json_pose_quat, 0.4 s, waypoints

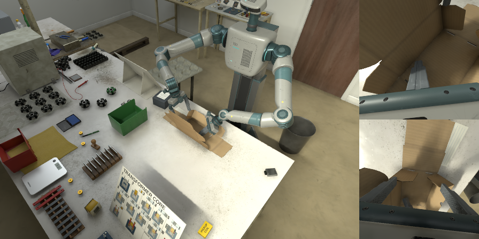R 573 -143 876, -8 30 -95, -100 -1 8, 128. L 611 25 799, 46 -45 -77, -71 -71 -1, 0. Base. Camera 1480 620 2015, -53 -47 -71, -65 76 -1
{"right": {"position": [0.573, -0.143, 0.876], "rotation": [0.077, -0.697, 0.700, 0.137], "gripper": 0.128}, "left": {"position": [0.611, 0.025, 0.799], "rotation": [0.126, 0.867, -0.362, 0.318], "gripper": 0.000}, "base": [0.000, 0.000, 0.000]}

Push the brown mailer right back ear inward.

{"right": {"position": [0.551, -0.144, 0.863], "rotation": [0.059, -0.694, 0.701, 0.154]}, "left": {"position": [0.609, 0.025, 0.774], "rotation": [0.123, 0.874, -0.361, 0.301]}}
